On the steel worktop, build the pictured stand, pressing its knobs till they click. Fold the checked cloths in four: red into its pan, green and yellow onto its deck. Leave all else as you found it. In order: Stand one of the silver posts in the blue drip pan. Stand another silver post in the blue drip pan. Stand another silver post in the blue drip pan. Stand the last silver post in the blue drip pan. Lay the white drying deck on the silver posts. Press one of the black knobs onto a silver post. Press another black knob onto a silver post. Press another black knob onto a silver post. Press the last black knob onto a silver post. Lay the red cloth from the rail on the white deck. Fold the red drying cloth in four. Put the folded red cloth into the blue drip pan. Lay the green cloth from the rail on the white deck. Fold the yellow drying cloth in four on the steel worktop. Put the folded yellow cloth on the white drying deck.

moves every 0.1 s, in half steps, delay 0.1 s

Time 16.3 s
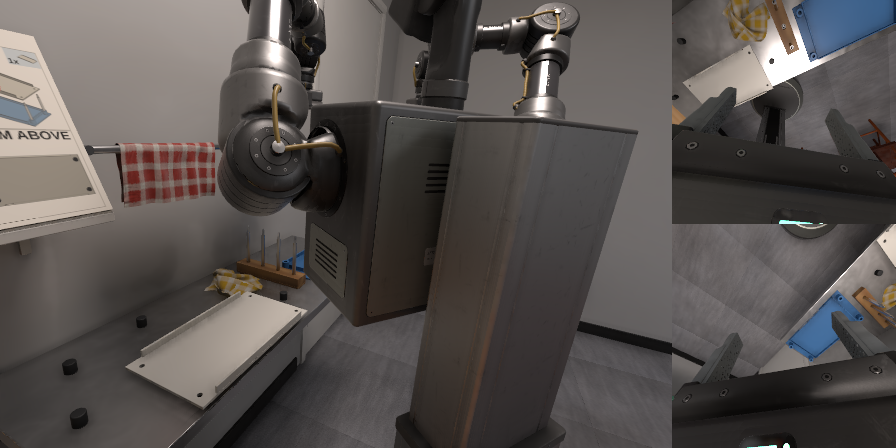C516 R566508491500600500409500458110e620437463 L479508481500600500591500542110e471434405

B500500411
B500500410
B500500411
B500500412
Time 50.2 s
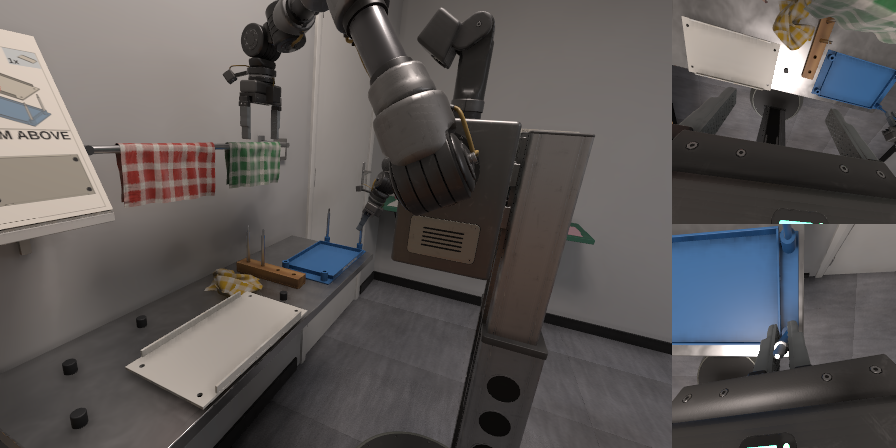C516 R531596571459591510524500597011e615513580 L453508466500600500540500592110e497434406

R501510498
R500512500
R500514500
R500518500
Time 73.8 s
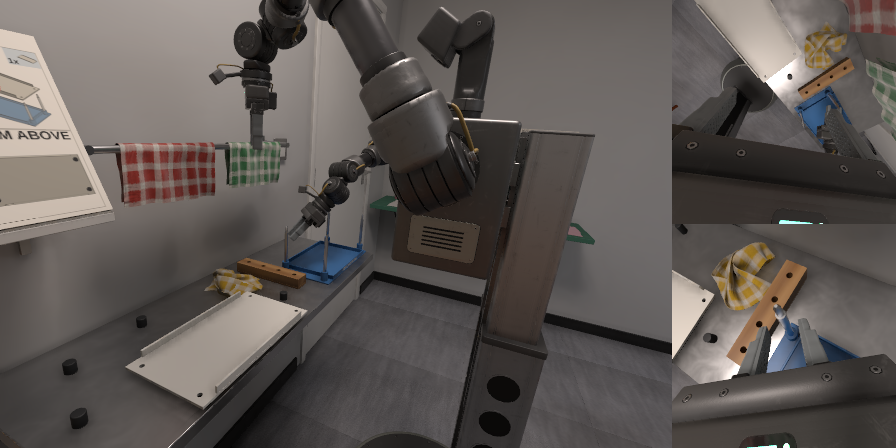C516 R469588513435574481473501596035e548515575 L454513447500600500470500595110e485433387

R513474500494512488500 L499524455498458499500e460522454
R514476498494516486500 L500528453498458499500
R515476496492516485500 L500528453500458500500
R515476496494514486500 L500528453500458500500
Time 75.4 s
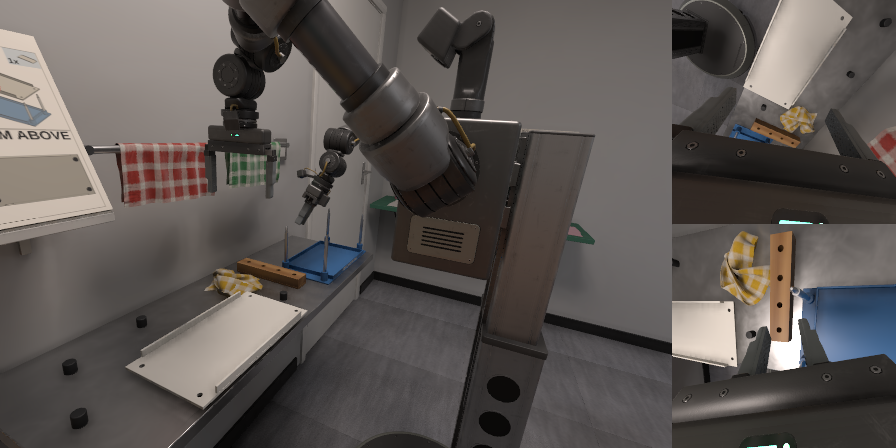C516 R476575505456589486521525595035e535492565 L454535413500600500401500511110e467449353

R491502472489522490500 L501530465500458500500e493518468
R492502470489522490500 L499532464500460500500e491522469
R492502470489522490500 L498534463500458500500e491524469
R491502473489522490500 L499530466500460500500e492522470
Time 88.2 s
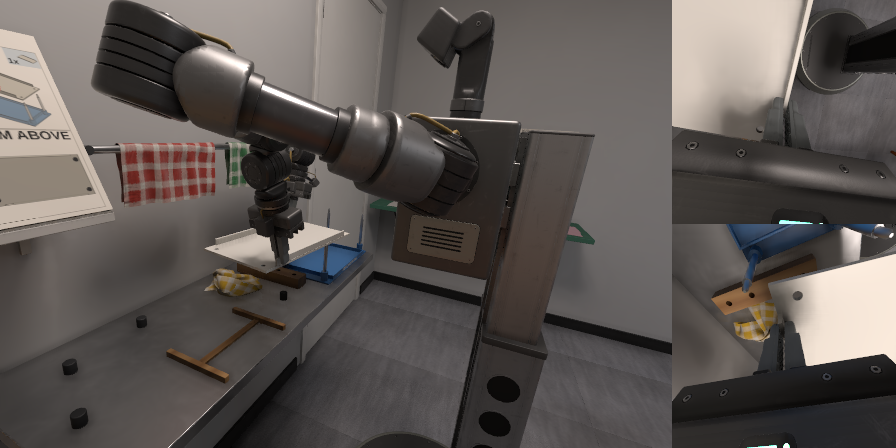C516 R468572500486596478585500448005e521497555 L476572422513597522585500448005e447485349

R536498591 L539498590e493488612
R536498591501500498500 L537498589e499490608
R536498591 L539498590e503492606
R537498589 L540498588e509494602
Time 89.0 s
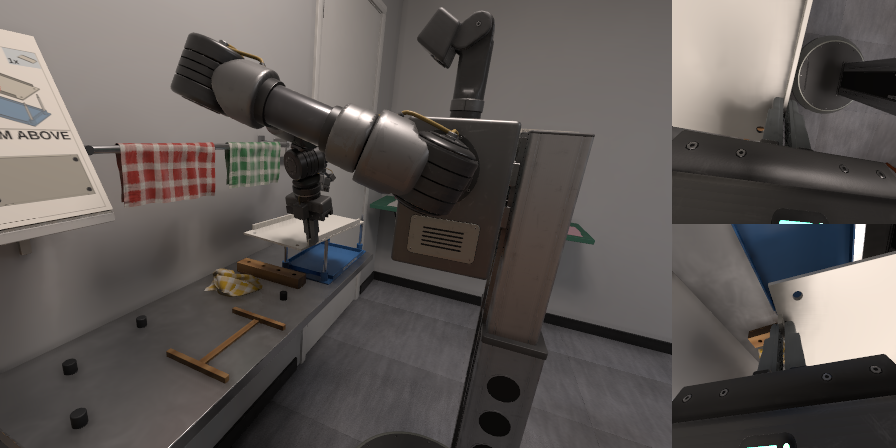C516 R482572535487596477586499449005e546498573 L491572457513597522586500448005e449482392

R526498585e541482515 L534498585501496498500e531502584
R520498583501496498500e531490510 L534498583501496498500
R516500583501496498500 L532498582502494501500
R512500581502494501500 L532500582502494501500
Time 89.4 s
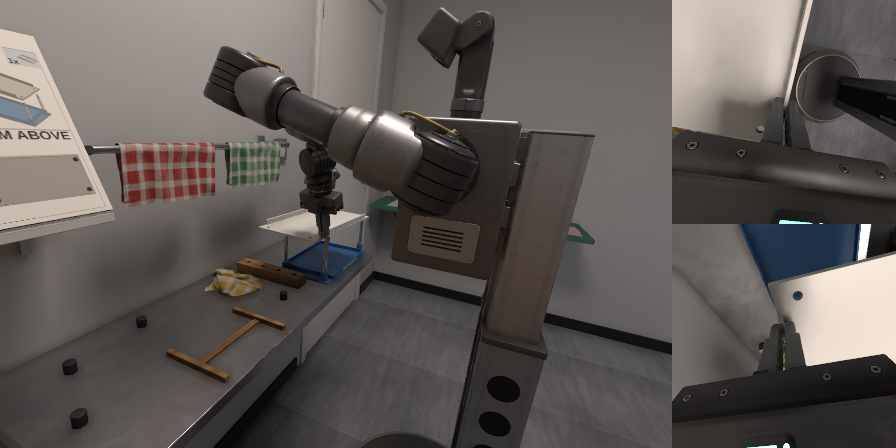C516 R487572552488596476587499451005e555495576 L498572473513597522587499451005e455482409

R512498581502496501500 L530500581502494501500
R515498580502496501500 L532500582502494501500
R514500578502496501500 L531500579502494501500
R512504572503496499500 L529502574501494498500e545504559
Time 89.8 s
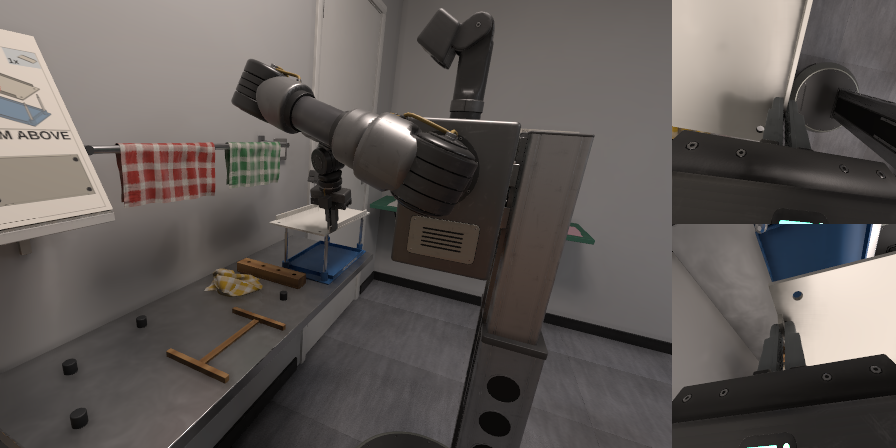C516 R489572568488596476589499455005e558495577 L504572490511597523589500455005e463484424

R510506562503496499500 L525506563501494498500
R507510546 L516510545
R504512529503498499500 L510514529502498501500
R502512514 L505512513
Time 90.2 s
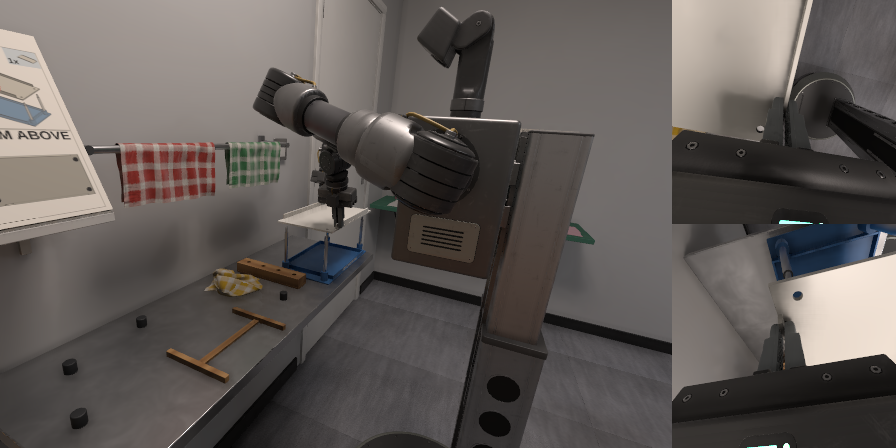C516 R491574579489596475590499457005e557495577 L508574501512597523590499457005e471486434

R500508504 L503510504
R500504500
hold
L499498497
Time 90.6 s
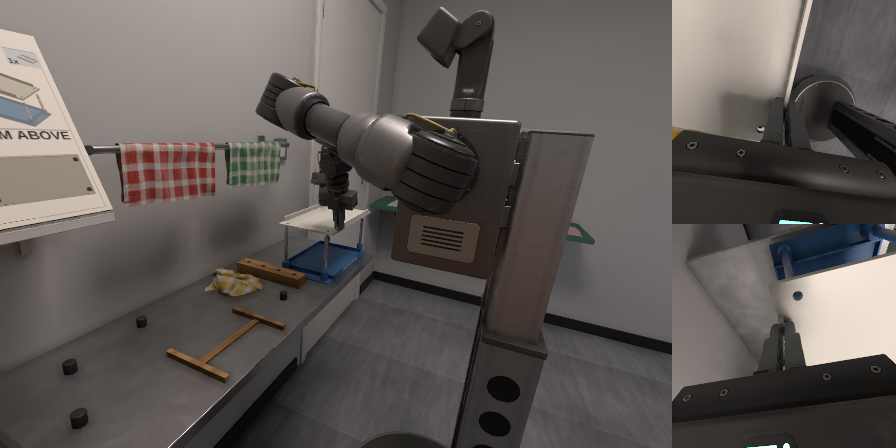C516 R491576580490596475591499458005e556496577 L509575503511597523591500458005e472488436

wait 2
R498498499
R498500499 L497500496
R496502498 L497502496
R496506498 L495506497
R498506499 L496506498
R498508499 L497508496
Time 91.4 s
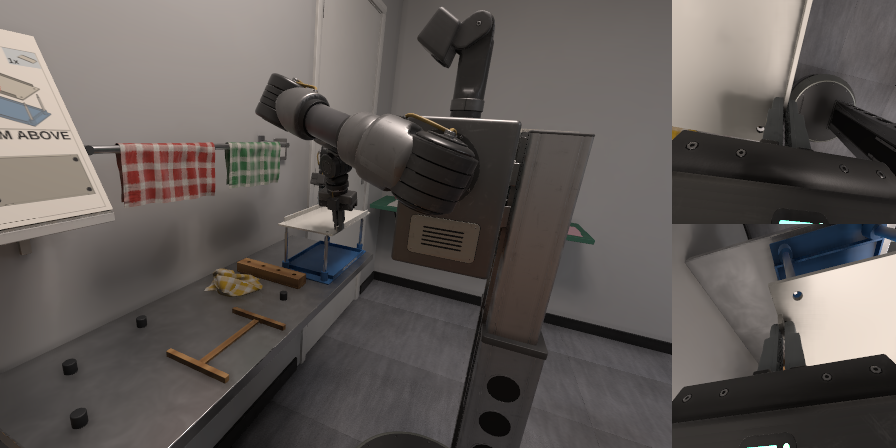C516 R491577580490596475591499458005e555496577 L509576503511597523591500458005e472488436

R500508500502500501500 L499508497
R500508500 L501508498
R500506500 L501506498
R500506500 L499506497
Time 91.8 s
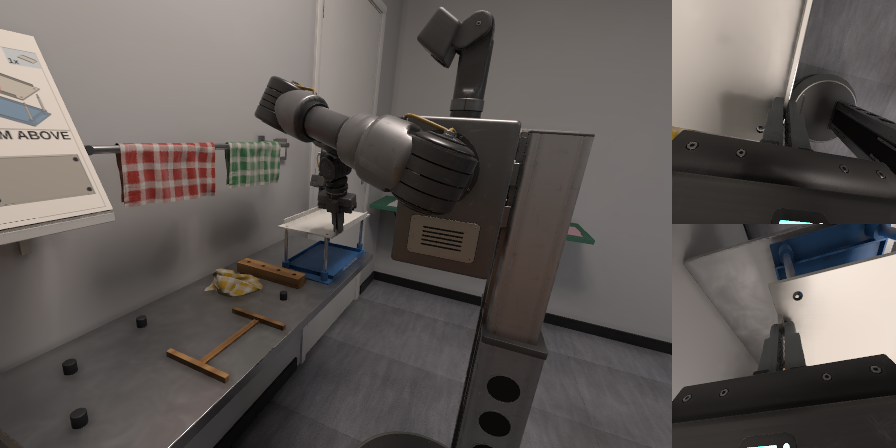C516 R491579580490596475591499458005e556498577 L508578502511597523591500457005e471490436

R500506500 L499508497
R500508500 L498508499
R500508500 L499508497
R500508500 L499508497
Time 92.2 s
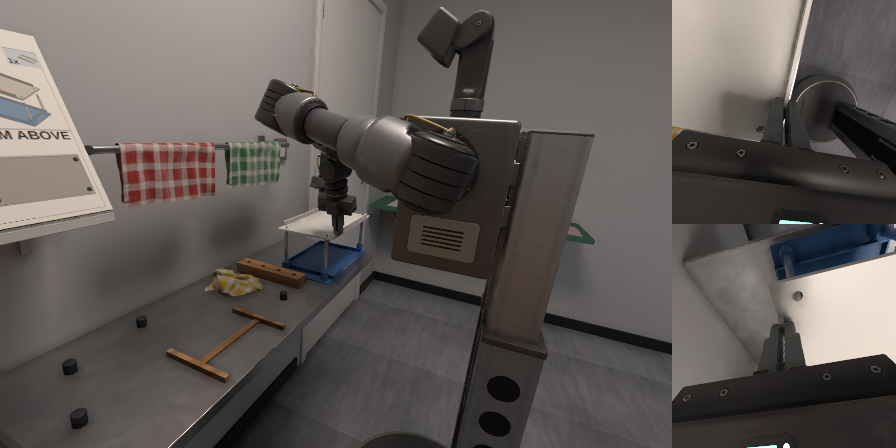C516 R491580580489596476591499458005e556499577 L508580502511597523591500458005e471491436

R500506500 L499508497
R500506500 L499508497
R500506500 L499508497
R500506500 L501508498
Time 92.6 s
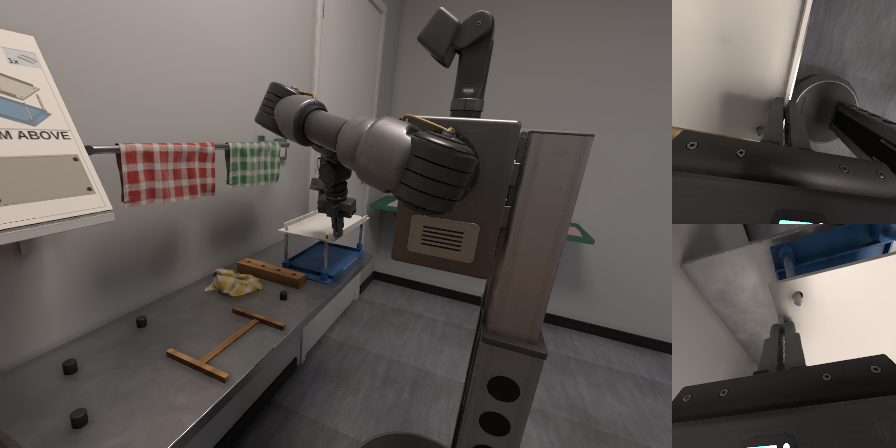C516 R491582580489596476591499458005e555500577 L508582502511597523590500457005e471492437

R500508500 L501508498
R499512502 L500510500
R499516502 L498512499
R499502502500500500500 L499502502
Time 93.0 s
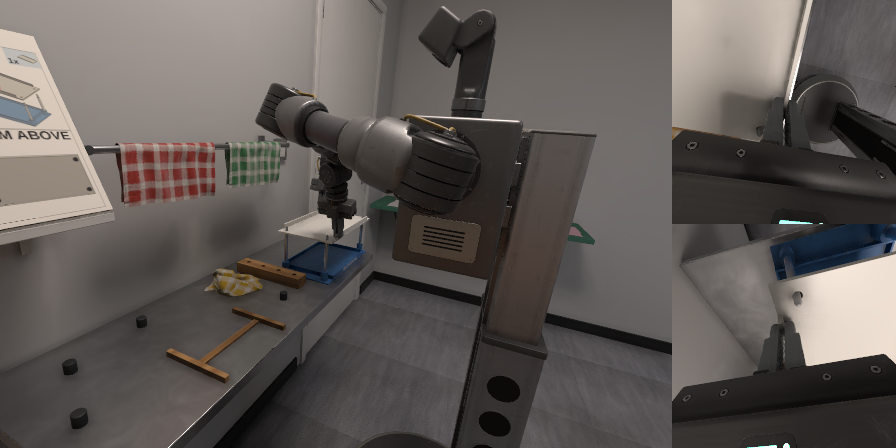C516 R491582580489596476591500458005e555500577 L509582502511597524591500458005e471493437

hold
L499502502
hold
L499502497
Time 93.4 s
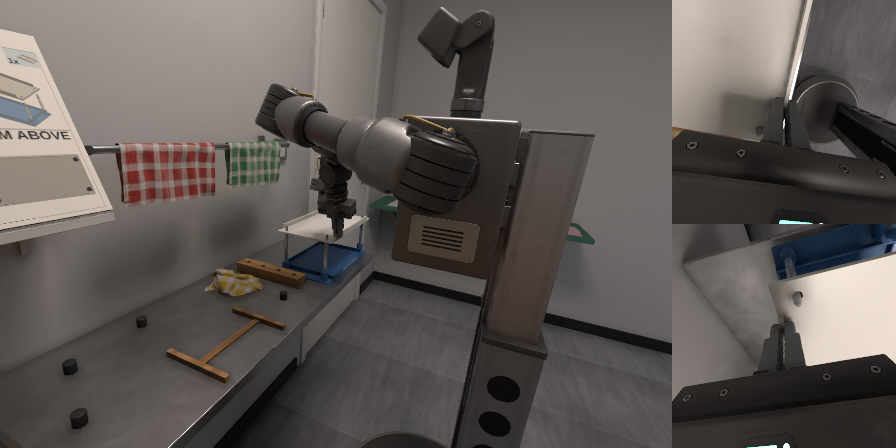C516 R491582580489596476591500458005e555500577 L508582503511597524591500458005e471493437

hold
R500502500501500498515 L498502499500500500515
hold
hold
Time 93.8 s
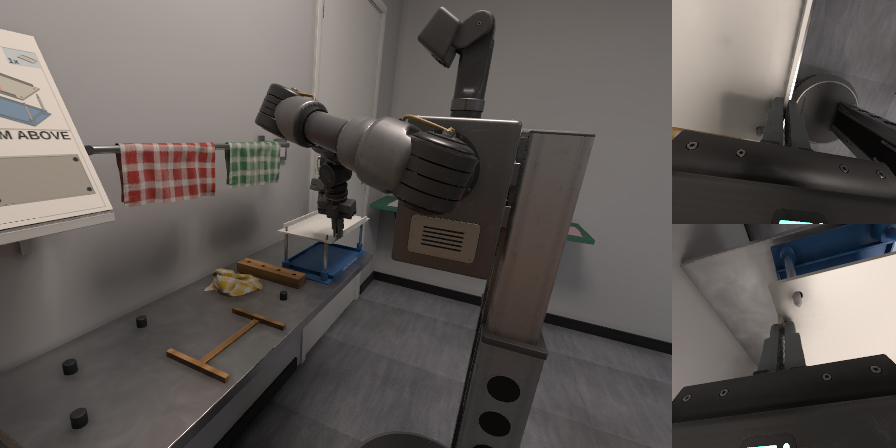C516 R491582580489596476591500458005e555500577 L508582503511597524591500458006e471493437

hold
hold
hold
hold
hold
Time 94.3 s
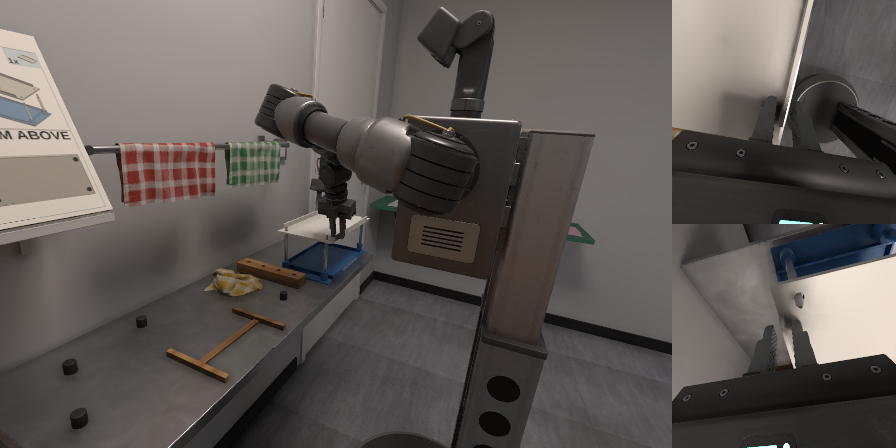C516 R491583580490597476591499458020e555500577 L508583502511597524591500458020e471493437

hold
R499500497
hold
R501500498
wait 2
R502490501 L499490497
R503478504 L499478493
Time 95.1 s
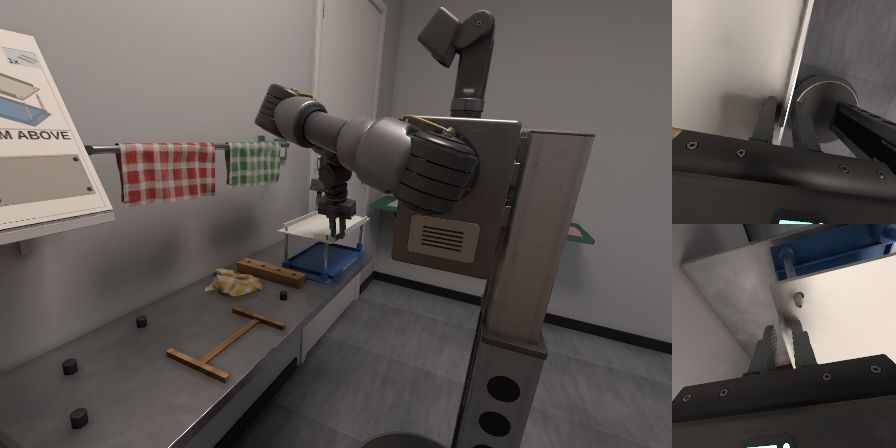C516 R491583580490597476591499458020e555500577 L508583502511597524591500458020e471493437

R504460506 L495460487
R506450505501498503500e510466498 L493450479501504503500
R507452490503492504500e518462500 L482452465503510504500
R508460470505484507500e528464502 L470462448504518506500
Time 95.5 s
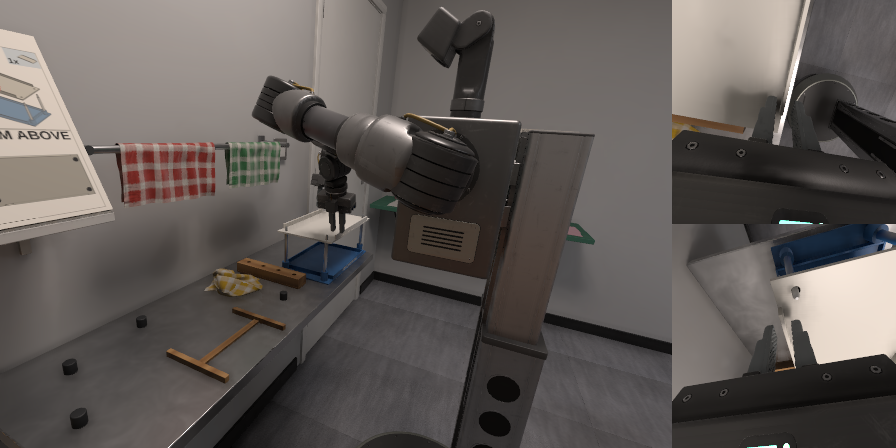C516 R492576581489597476591500458020e556496577 L507576500511597524590501457020e470488434

R505476447507476508500e529480505 L458476431506526510500
R504486431510470511500 L450486418507532512500
R503490424510466511500 L446490414507536512500
R502490421509466513500 L445492411509538513500e455482409
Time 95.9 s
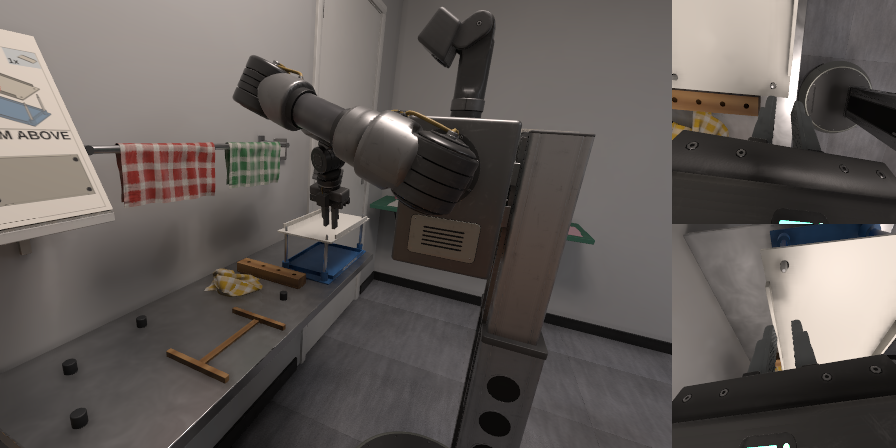C516 R493571572487597479596507472020e562491578 L500570488508596526582508443020e462482422

R502492421509466513500 L447492412509536513500e457482404
R504492422509466513500 L447494412508536515500
R503492424510466511500 L446492414506536514500
R501492423510468511500 L446494414506534514500
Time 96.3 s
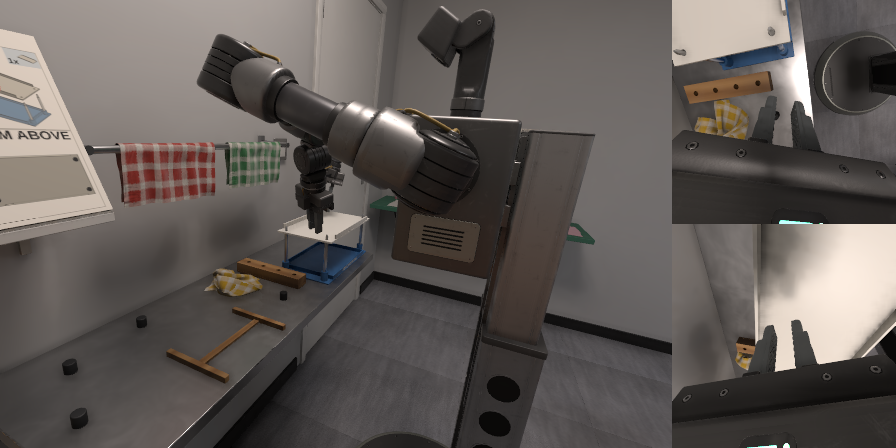C516 R493569557483597483598517496020e565490579 L489569471506595531564520426020e453479403

R497494423510466511500 L447498417506532514500
R493496423513466511500 L449504418504528515500e482502403
R485500424514464509500 L449510422501522516500e490502415
R478502425514466509500 L451512426498518517500
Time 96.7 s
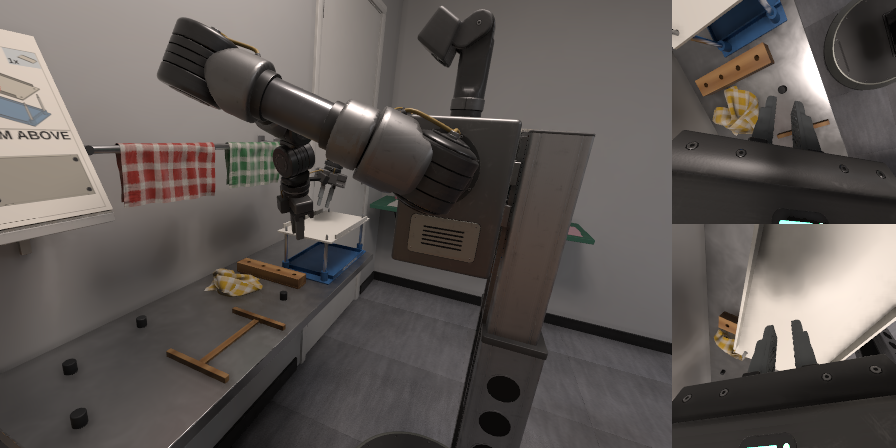C516 R493568542479597486595524520020e562489577 L479568454504594534544529415020e447480382

R476504426514466509500 L451514427497516516500
R474504425515464510500 L451514427498516517500
R474502425516464508500 L451516427498516517500
R475502423516464508500 L451516426498516519500
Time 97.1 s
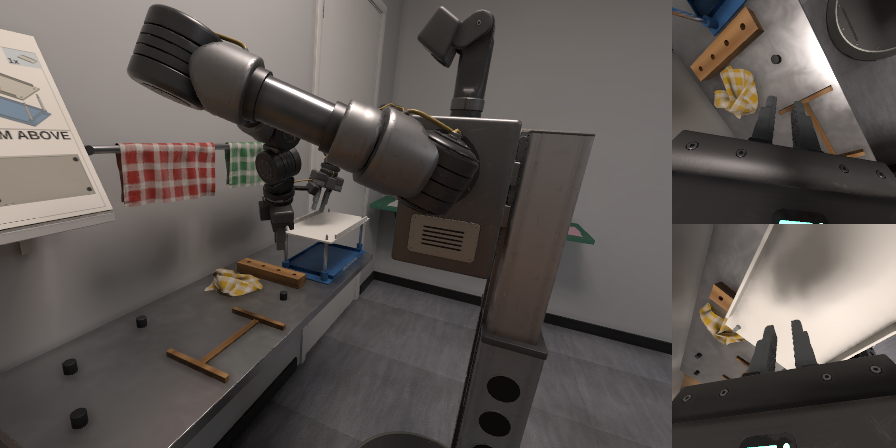C516 R489568527476597491586526544020e550486572 L469571440497594533530532410020e446481366

R476502424516464508500 L451516426498516519500e508512419
R476502426515464510500 L451516426498516517500
R475502428515466510500 L452516428498514517500
R476502426515466510500 L451516427498514517500
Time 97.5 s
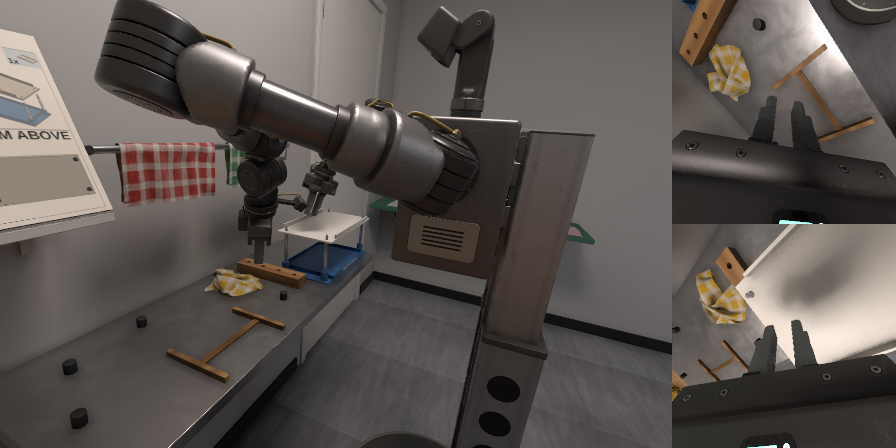C516 R483569512472596495570524567020e536484563 L459574425490594533515534407020e447485349

R475502423516464508500e434484435 L451516427498516519500
R475502423516464508500e436484429 L451514427498516519500
R474502425515464510500e443486430 L451514427498516519500
R477506429515466510506 L451516426497514516506
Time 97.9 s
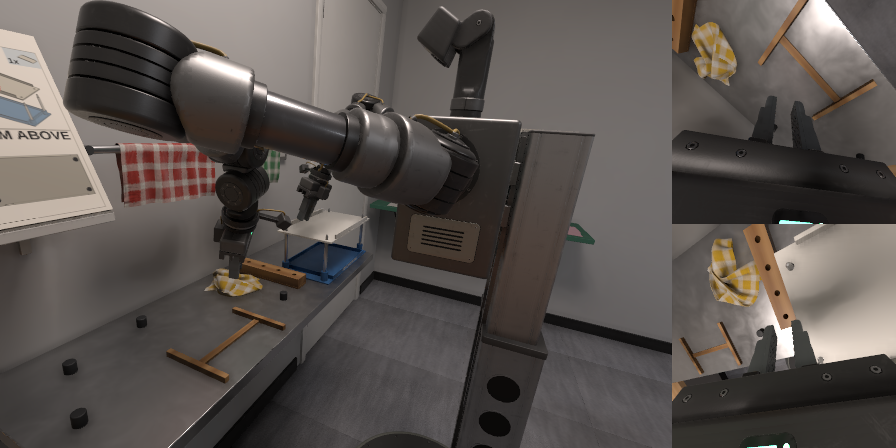C516 R478569497468595498551519584020e523481550 L450577411482593533501534406020e452491331

R480514435514470509500 L451520426495512515500
R488526441513474506510 L451526426492510516510
R497540452509480504500 L450534423490508517500e537528442
R502548459507486503505 L449538422488506516505
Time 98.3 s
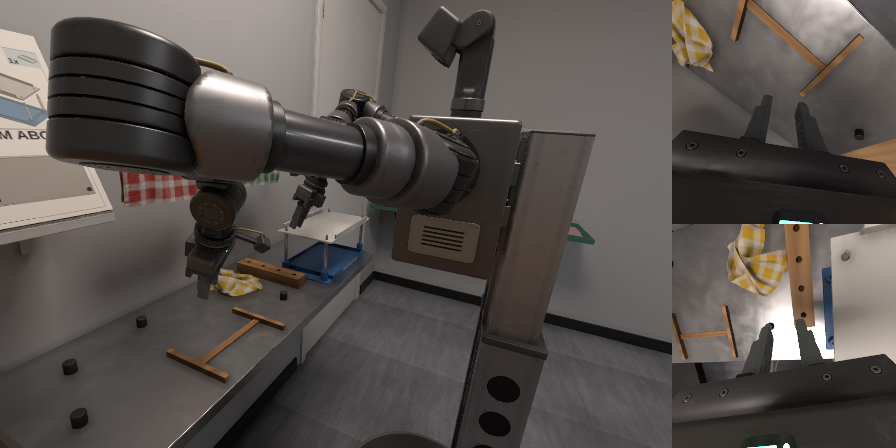C516 R474572484463593500531512594030e513481537 L440581396475591532489531405030e459499316

R506554465505488503500 L450538420486506515500
R506556465505488503504 L451540421486504515504
R506558465507488503500 L451540421486504515500
R506558465507488503504 L451542421487504514504
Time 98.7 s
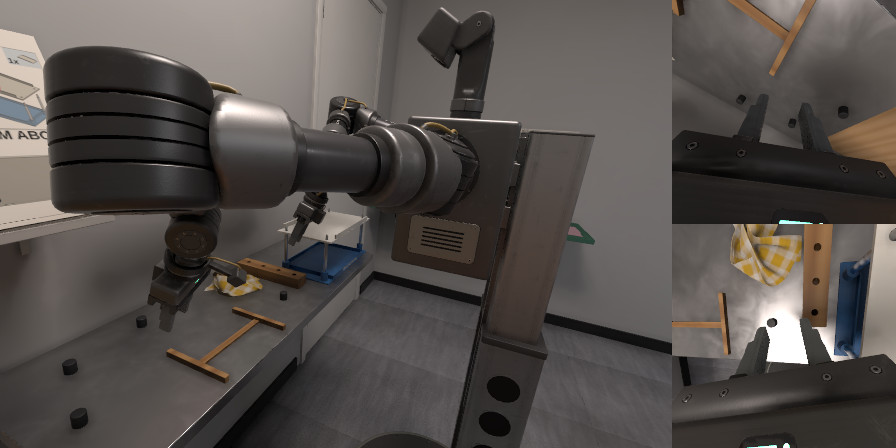C516 R475582477461592501522508597039e505489529 L430589381466591526482521404039e466504306

R507556463508488502500 L450540420486504515500
R506556465508490502500e473540449 L450540420486504515500
R506554465507490503500e477538451 L452536424486504515500
R506550469505490503500 L457536428487502514500
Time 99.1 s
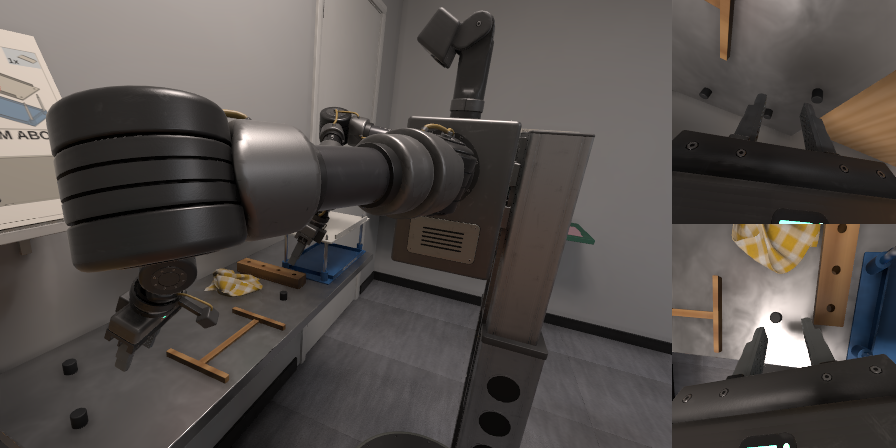C516 R476594469460591503514503599043e499498519 L420597365458589518478510403043e472510300

R505538476504492502500 L467526444490502511500
R503526484504494502503 L478518463492502507503
R503514493 L489508481
hold
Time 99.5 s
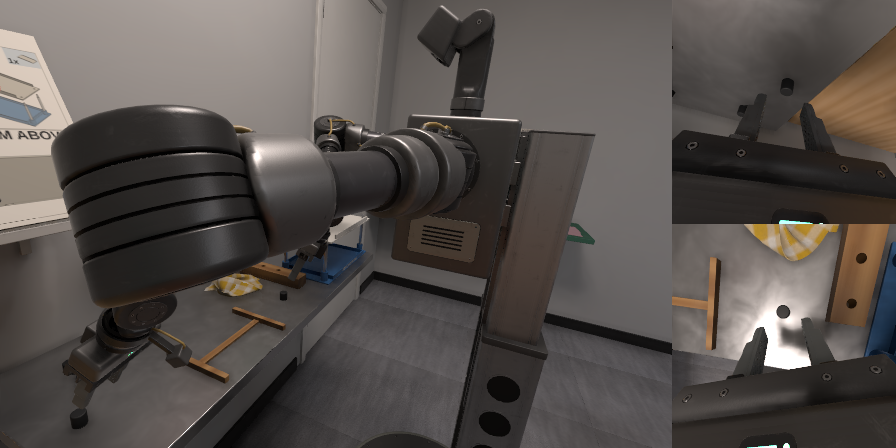C516 R477602464458591503508500600044e497505512 L413603353452587513476501403043e475512297

hold
hold
hold
hold
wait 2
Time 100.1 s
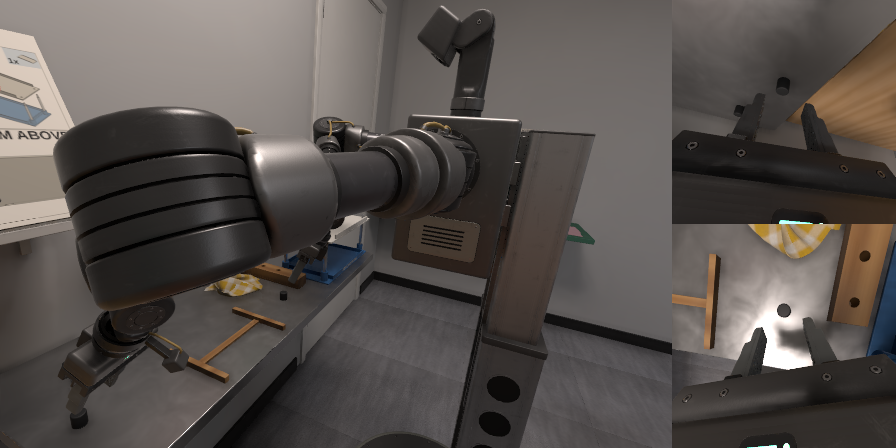C516 R477602464458591503508500600046e496505511 L412603352452587512475500403046e475512297

R499498502
hold
R501500503
hold
hold
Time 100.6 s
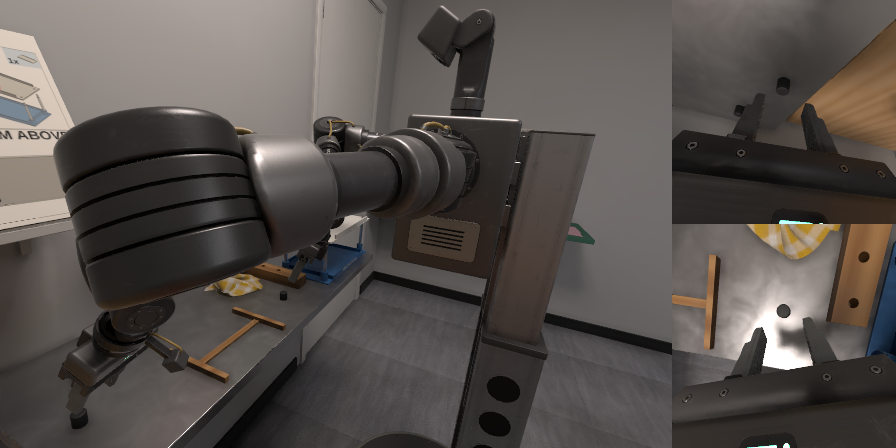C516 R477602464458591503508500600046e496505511 L412603352452587512475500403046e475512297

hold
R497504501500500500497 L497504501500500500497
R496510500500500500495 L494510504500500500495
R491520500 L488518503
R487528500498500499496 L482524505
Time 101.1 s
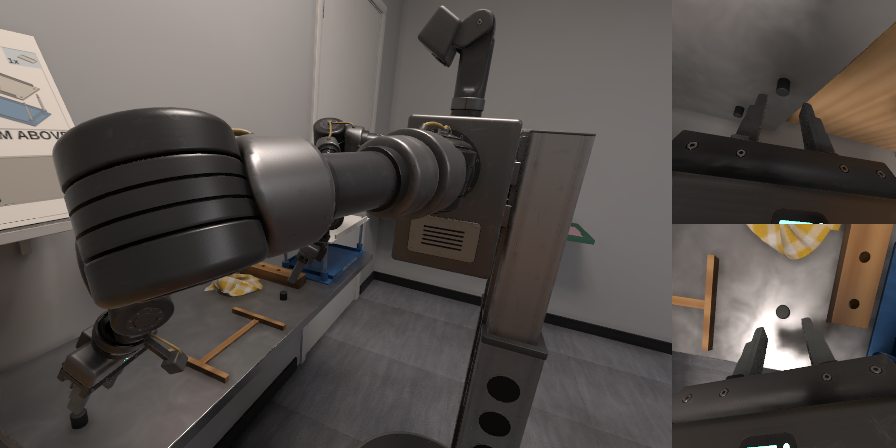C516 R476604464458591504508500600041e496506512 L412604353452587512475500403041e475513298

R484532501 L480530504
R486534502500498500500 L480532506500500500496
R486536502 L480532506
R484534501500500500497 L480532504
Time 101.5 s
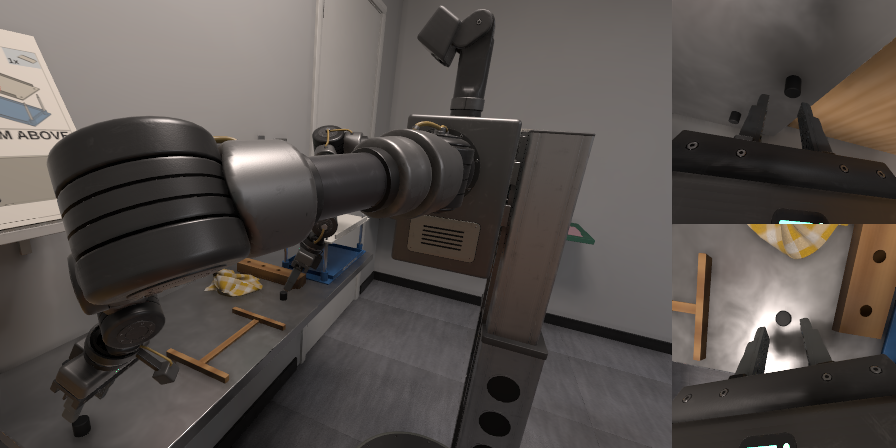C516 R474610465458591503507500600039e496512513 L408610354452587512475500403037e471514301

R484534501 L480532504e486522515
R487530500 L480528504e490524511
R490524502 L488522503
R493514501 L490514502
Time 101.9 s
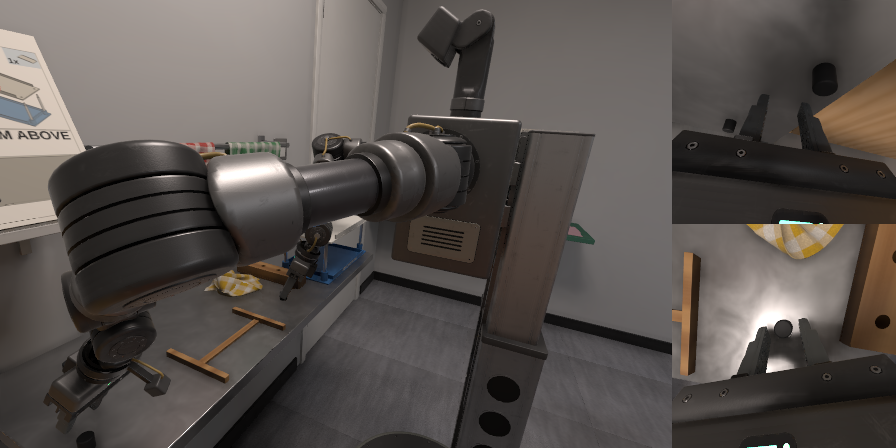C516 R470617465458591503508500600036e497518513 L404617354452587512475500403037e468518305

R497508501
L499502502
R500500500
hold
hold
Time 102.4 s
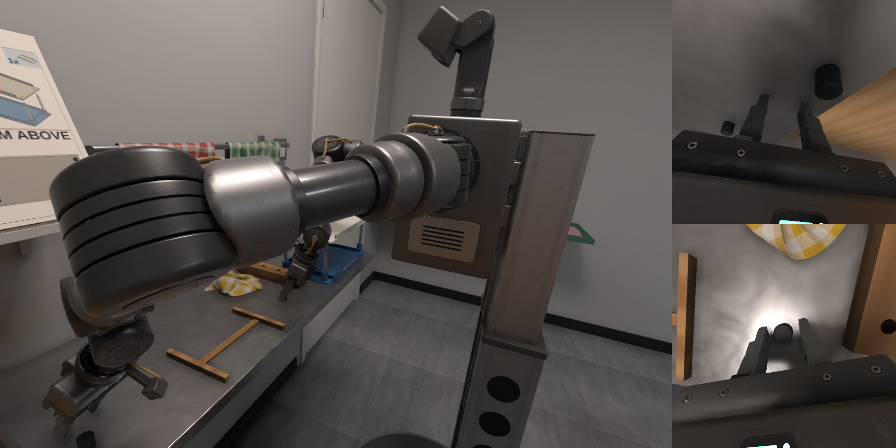C516 R470618465458591503507500600036e497519514 L403618355452587512475500403037e467519306

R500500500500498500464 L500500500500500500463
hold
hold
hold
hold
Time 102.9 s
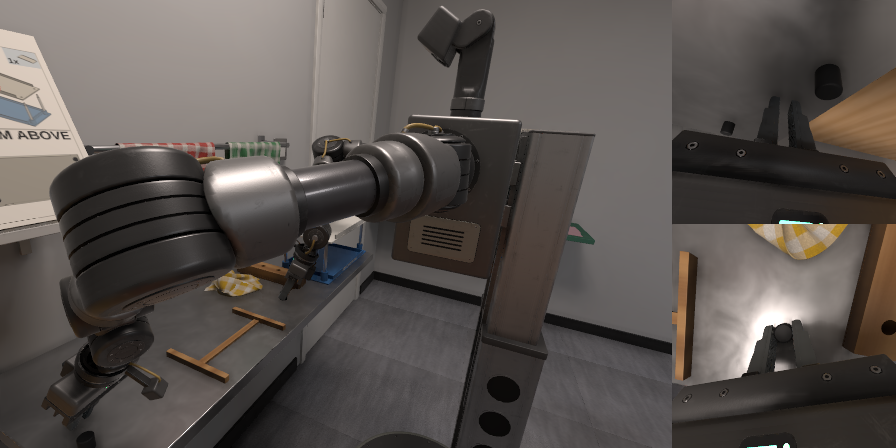C516 R470618465458591503506500600020e497519514 L403618355452587512475500403005e467519306

hold
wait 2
R502490501 L500490500500500500510
R502476501 L500478500500500500513
R502456501 L502460501
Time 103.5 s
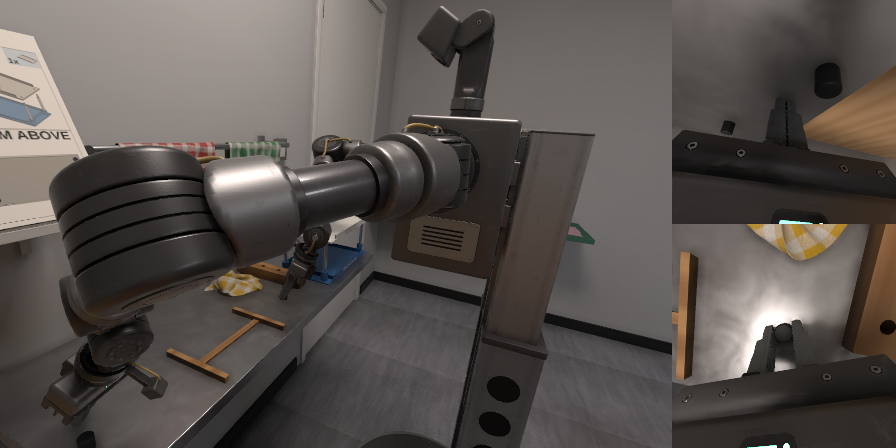C516 R470617465458591503507500600020e497519514 L403617355452587512475500403008e467519306

R504440502e498444499 L505452498500500500510
R503422508 L511450492500498496500
R505410513 L519458484498498490511
R506402520 L527470475496500485500
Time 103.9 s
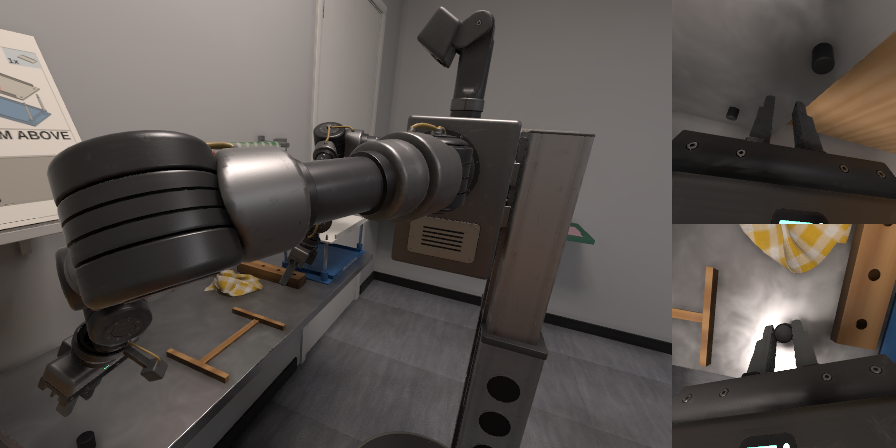C516 R470604466458591502507500600020e497509515 L404608354453588512476500403030e469516303

R506396525 L534482470495500482510
R507392528 L539488465494500480500
R508392530500502500500e534404530 L541490466494500480500
R511402536 L536490471494500480500
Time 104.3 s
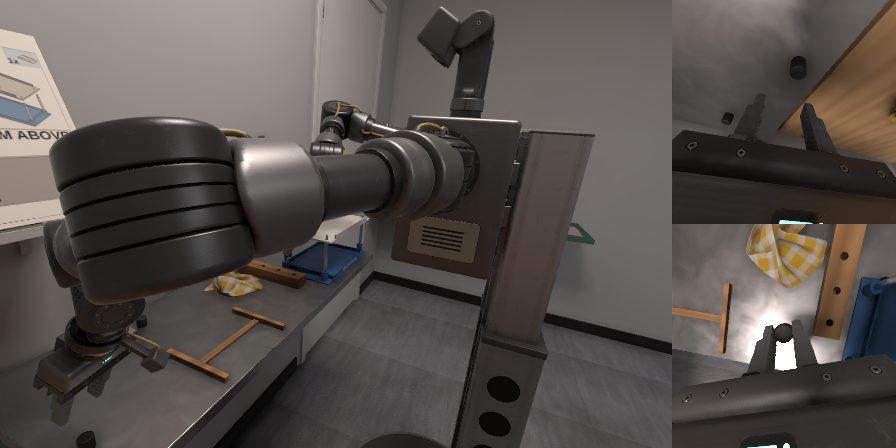C516 R472584470458591502507500600020e501492520 L411604348464593509476500403044e472513300

R512416548500504500500 L530492474495500482500
R521444572500510500500 L519494483497500488500
R527468593500514500500 L513496491
R533486607500516500500 L506498496499500497500
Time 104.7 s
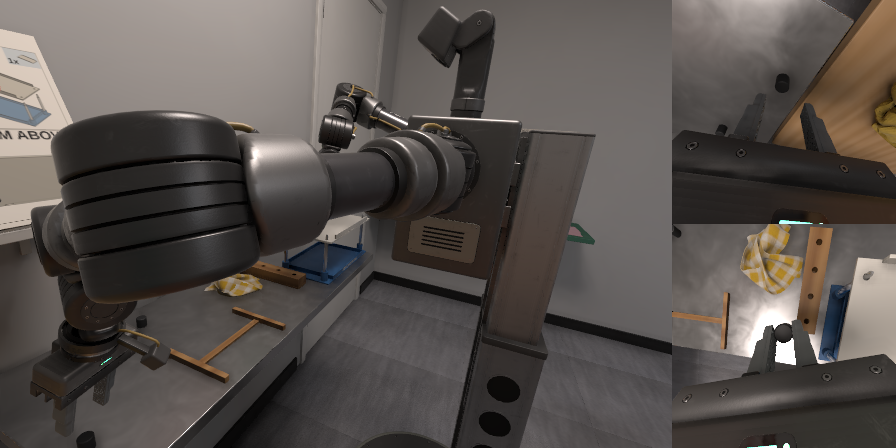C516 R475569482458591504511501599020e509478529 L416603343474596507476500403044e474512299

R536494615501518498500e562496588 L503498499
R539498618501520498500e570498589
R537498617500520500500e577502588
R537498617500518500500e585508585
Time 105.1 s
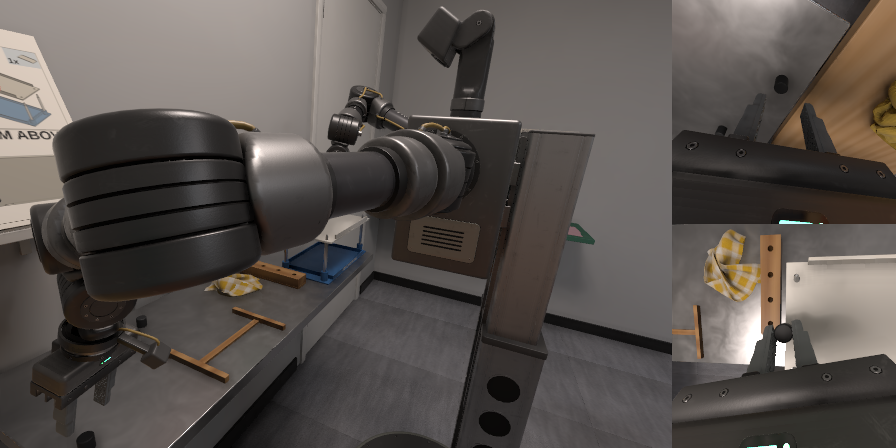C516 R482568504459591509523500597020e522477547 L417603343475597507476500403044e474512298

R537498617502518501500
R539498617501518498500
R538498616500518500500
R535502612500516500500
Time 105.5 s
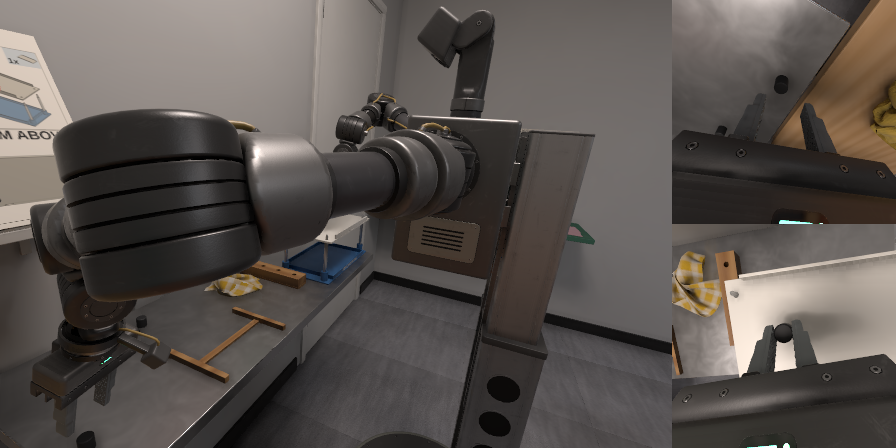C516 R489567527461591514535500594020e540479564 L417603343475597507476500403044e474512298

R533506607502510501500
R533510602502506501500e597532547
R531514597e598532540
R530514594
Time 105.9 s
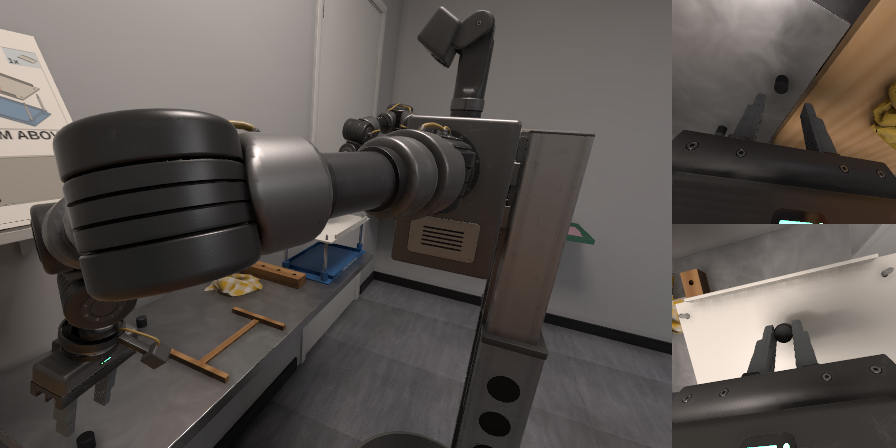C516 R496569548461591517541500591020e560486576 L417603343475597507476500403044e474512298

R530514594
R530514594
R530516594
R529516592
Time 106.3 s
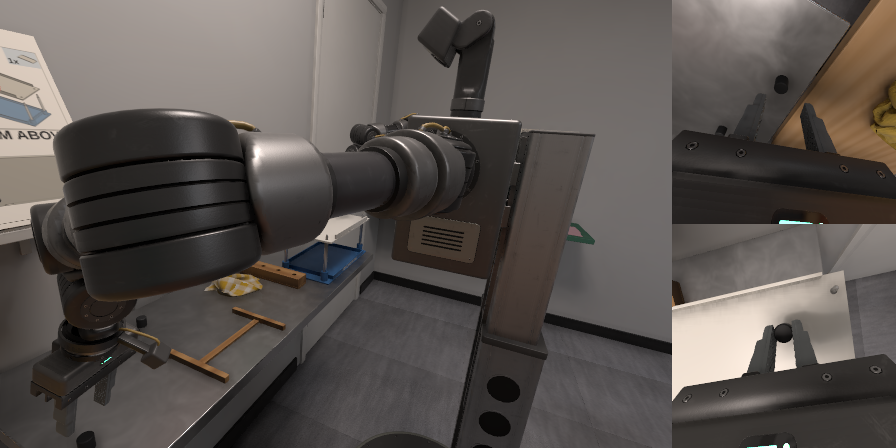C516 R502572566461591517541500591020e578493582 L417603343475597507476500403044e474512298

R526514585
R520510565
R514506545
R507502521
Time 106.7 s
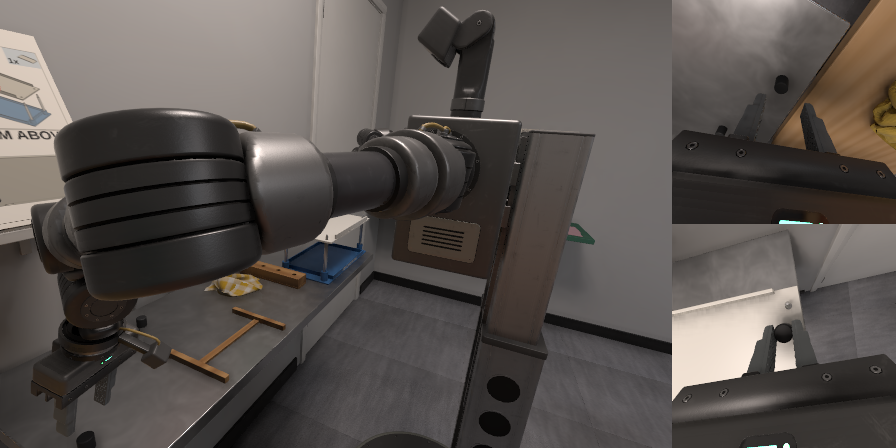C516 R506574582461591517541501591020e591500583 L417603343475596507476500403044e474512298

hold
R500500500
hold
hold
R495500502e487492498 L497508501
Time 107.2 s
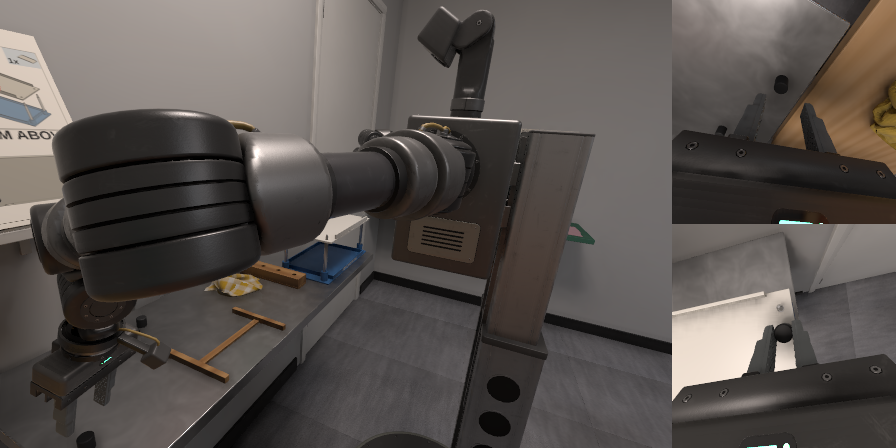C516 R507575583461590517541500591020e592500583 L417603343475597507476500403044e474512298

R489500504501500498500e485490499 L495516502500500500496
R477500507e476490499 L489532504
R471502510e470492499 L486542506500500500492
R468502511498500499500 L486548506
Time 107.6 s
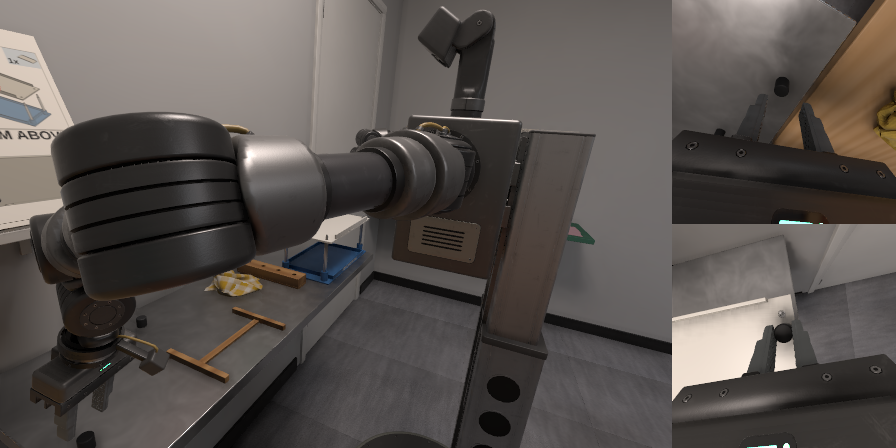C516 R504575584462591518541500591020e590499583 L415607343475597506476500403036e472513300

R472504511 L488548506
R481504507 L492542503e483508516
R492504503 L497534501
R497504501 L498524499
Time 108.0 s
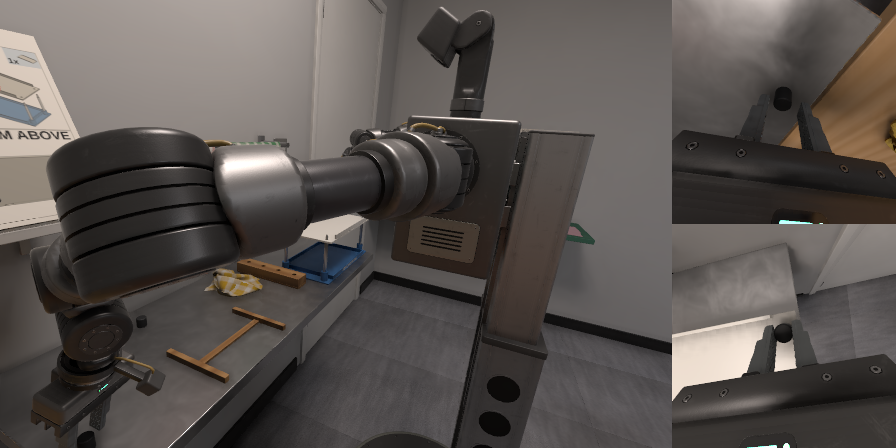C516 R499576586462591517541500591020e584498583 L413616344475597506476500403036e468516304

L502516501500500500497
R500502500 L500508500500500500497
hold
hold
